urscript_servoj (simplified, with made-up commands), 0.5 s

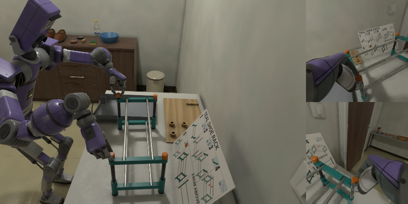R joints 94 50 -30 82 30 -95 81, 648 -443 245, 37 16 -92, 36 -93 -2, 10, tips 16 29 124, 16 63 126, 7 44 63, -10 42 56. L joints 107 24 -59 105 49 -90 81, 572 -24 244, 5 -38 -92, -99 -10 -1, 10, tips 16 -28 125, 16 -62 126, 7 -45 63, -10 -43 56. Torso joints 365. Base. Camera 834 -947 830, -7 83 -56, 99 11 4
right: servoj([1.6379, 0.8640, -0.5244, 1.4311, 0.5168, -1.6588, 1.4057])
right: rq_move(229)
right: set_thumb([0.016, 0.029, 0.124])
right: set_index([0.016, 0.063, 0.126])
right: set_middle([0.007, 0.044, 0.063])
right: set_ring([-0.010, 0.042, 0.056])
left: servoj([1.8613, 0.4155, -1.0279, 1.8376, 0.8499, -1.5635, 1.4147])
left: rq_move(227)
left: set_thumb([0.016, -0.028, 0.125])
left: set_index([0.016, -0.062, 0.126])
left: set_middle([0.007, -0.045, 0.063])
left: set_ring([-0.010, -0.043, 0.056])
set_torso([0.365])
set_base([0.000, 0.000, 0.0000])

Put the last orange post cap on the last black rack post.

right: servoj([1.6139, 0.8665, -0.5213, 1.4377, 0.5139, -1.6449, 1.4160])
right: rq_move(255)
right: set_thumb([0.016, 0.040, 0.121])
right: set_index([0.017, 0.051, 0.123])
left: servoj([1.8415, 0.4189, -1.0362, 1.8435, 0.8330, -1.5510, 1.4181])
left: rq_move(255)
left: set_thumb([0.016, -0.039, 0.122])
left: set_index([0.017, -0.052, 0.123])
set_base([0.000, 0.000, 0.0001])
